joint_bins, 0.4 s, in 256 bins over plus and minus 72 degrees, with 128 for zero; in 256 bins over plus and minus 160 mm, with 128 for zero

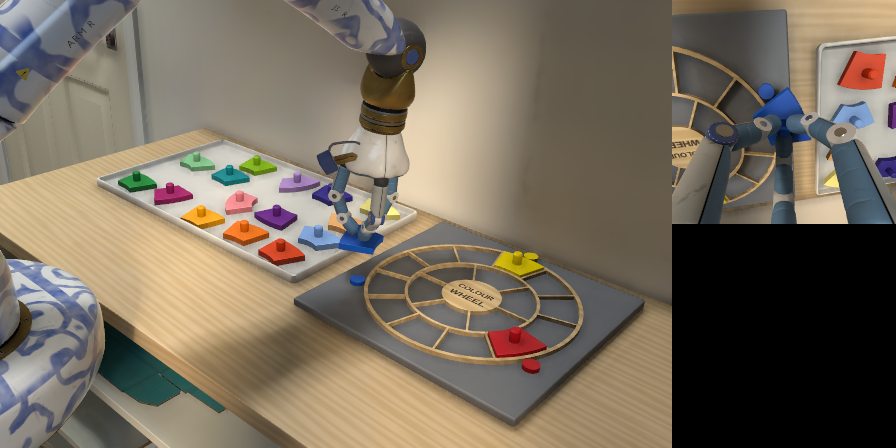R joints 19 43 5 82 2 61 -72, 566 -124 86, -6 11 -99, 57 82 5, 8, tips 0 -12 145, 10 6 145, -11 6 145. Torso joints 526. Base. Camera -145 -703 543, 67 59 -44, 67 -74 3

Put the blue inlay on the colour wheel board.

137 136 130 121 124 130 106 0 128 128 128 128 128 128 128 128 128 128 128 128 128
